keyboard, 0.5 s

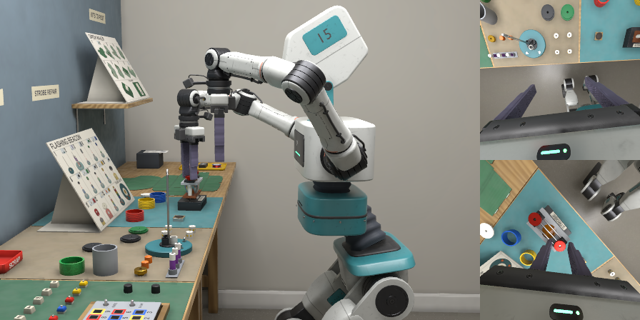R -170 356 1941, 0 100 0, 57 0 -82, 41. L -58 233 1604, 0 100 0, -5 0 100, 128. Base. Camera 476, 0 15 99, 100 0 0

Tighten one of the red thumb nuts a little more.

R> f5 e5 x40
